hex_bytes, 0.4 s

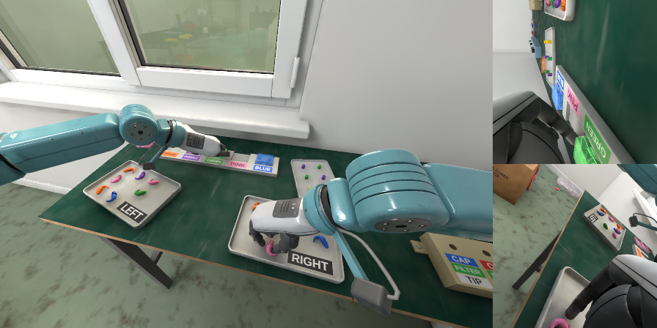R 44 336 141, 0 100 0, -91 0 41, 6, tips 15 32 124, 15 62 126, 7 43 74. L -90 331 416, 17 72 68, -97 0 23, 30, tips 14 -16 124, 15 -77 125, 7 -44 65. Base. Camera 357, 0 67 74, 100 0 0

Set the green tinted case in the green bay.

800800800800800800FFF8028318018117AD8038008008007FF7FD7FB8078157FBA307FD8508018007CC802800800800800800800
